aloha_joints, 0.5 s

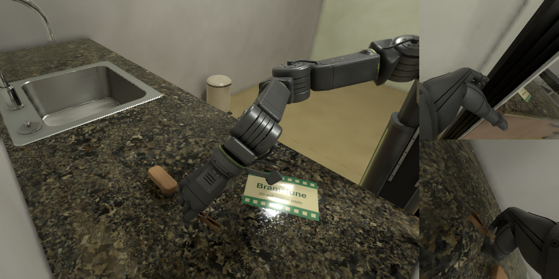R joints 70 64 -61 67 -135 64 -162, 601 -606 955, -7 -35 -94, 94 -32 5, 3, tips 14 27 91, 15 48 92, 6 37 56, -8 35 51, -18 34 46. L joints 32 49 -30 122 94 -47 55, 444 37 1040, -31 -90 -31, -95 30 11, 81, tips 13 10 103, 18 -89 104, 3 -89 105, -11 -90 102, -24 -88 86. Torso joints 685. Camera 873 -465 1361, -75 -30 -60, -38 93 0
[0.554, 0.854, -0.515, 2.122, 1.649, -0.823, 0.964, 1.00, 0.013, 0.010, 0.103, 0.018, -0.089, 0.104, 0.003, -0.089, 0.105, -0.011, -0.090, 0.102, -0.024, -0.088, 0.086, 1.224, 1.109, -1.072, 1.165, -2.361, 1.120, -2.820, 0.03, 0.014, 0.027, 0.091, 0.015, 0.048, 0.092, 0.006, 0.037, 0.056, -0.008, 0.035, 0.051, -0.018, 0.034, 0.046, 0.685]

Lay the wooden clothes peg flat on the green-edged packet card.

[0.553, 0.854, -0.514, 2.123, 1.649, -0.822, 0.963, 1.00, 0.013, 0.010, 0.103, 0.018, -0.089, 0.104, 0.003, -0.089, 0.105, -0.011, -0.090, 0.102, -0.024, -0.088, 0.086, 1.211, 1.141, -1.069, 1.223, -2.348, 1.125, -2.814, 0.01, 0.014, 0.029, 0.089, 0.015, 0.045, 0.091, 0.006, 0.037, 0.056, -0.008, 0.035, 0.050, -0.017, 0.034, 0.046, 0.685]
